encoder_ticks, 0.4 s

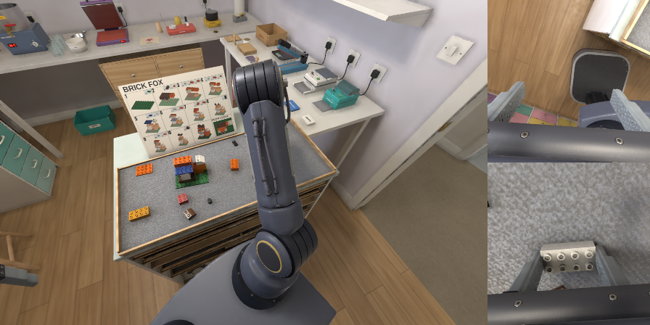R joints 2 39 -51 89 19 51 -41, 423 -491 26, 0 0 -100, -21 -98 0, 62. L joints -1 -6 0 109 -20 79 5, 328 290 234, 0 0 -100, 0 -100 0, 110. Torso joints 533. Base. Head -40 52. Camera 29 -49 660, 47 -40 -79, -65 -76 0
2074,2497,1468,3055,2268,2629,1583,62,2038,1975,2046,3287,1815,2942,2105,110,533,0,0,2048,1588,2642

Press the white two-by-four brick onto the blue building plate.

2055,2479,1456,3056,2254,2647,1595,52,2038,1975,2046,3287,1815,2942,2105,110,533,0,0,2048,1589,2642
